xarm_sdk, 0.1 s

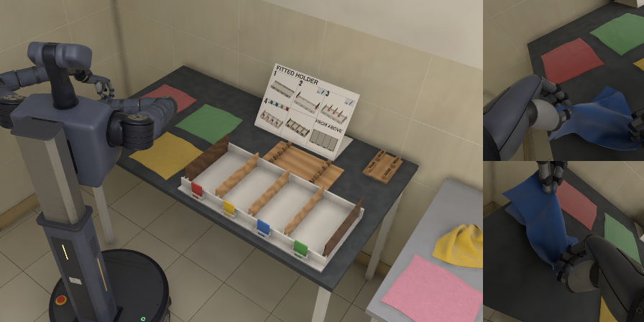R 436 94 47, 7 9 -99, 92 -39 3, 0, tips 17 44 122, 23 60 126, 6 58 125, -10 43 56, -22 41 51. L 564 153 117, -14 -28 -95, -90 44 0, 0, tips 18 -44 122, 23 -59 125, 6 -56 124, -10 -43 56, -22 -42 51. Base. Camera -1064 -816 1336, 74 15 -66, 22 -97 2
right.set_servo_cartesian([435.8, 93.7, 47.2, 178.2, -6.4, 67.4])
right.set_gripper_position(3)
right.move_thumb(16.7, 43.8, 121.6)
right.move_index(23.2, 60.1, 125.8)
right.move_middle(6.2, 58.1, 124.9)
right.move_ring(-10.0, 42.9, 55.9)
right.move_little(-21.7, 41.4, 50.7)
left.set_servo_cartesian([563.6, 152.9, 116.7, -180.0, -18.0, -116.4])
left.set_gripper_position(0)
left.move_thumb(17.8, -44.0, 122.1)
left.move_index(23.5, -58.8, 125.0)
left.move_middle(5.6, -56.1, 124.0)
left.move_ring(-10.1, -43.2, 55.8)
left.move_little(-21.9, -41.8, 50.9)
base.move(0.0, 0.0, 0.0)

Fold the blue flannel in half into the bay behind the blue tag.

right.set_servo_cartesian([436.3, 82.5, 55.0, 178.6, -9.1, 66.8])
right.set_gripper_position(0)
right.move_thumb(17.5, 56.0, 116.4)
right.move_index(21.4, 48.0, 121.6)
right.move_middle(5.7, 49.0, 120.6)
right.move_ring(-10.2, 43.2, 55.8)
right.move_little(-21.2, 41.0, 51.1)
left.set_servo_cartesian([566.0, 143.6, 121.8, -179.9, -18.0, -116.3])
left.move_thumb(17.4, -57.4, 116.4)
left.move_index(22.1, -49.4, 121.7)
left.move_middle(5.4, -49.7, 120.8)
left.move_ring(-10.2, -43.4, 55.6)
left.move_little(-21.3, -41.0, 51.4)
